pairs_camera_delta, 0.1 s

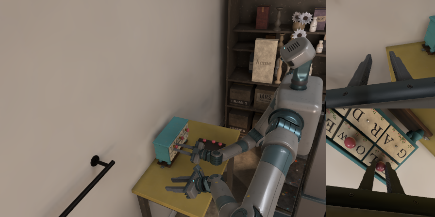R 87 246 1562, -87 -18 46, -35 88 -33, 25. L 40 376 1215, -73 20 65, 48 -51 71, 48. Base. Camera 1199, -11 -84 -53

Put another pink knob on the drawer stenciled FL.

R: position x=-1 y=+0 z=+1 rotation rx=+5.4 ry=+1.0 rz=-2.6 grip=+12 | L: position x=+0 y=+0 z=+0 | base forward=+0 left=+0 turn_left=+0.0
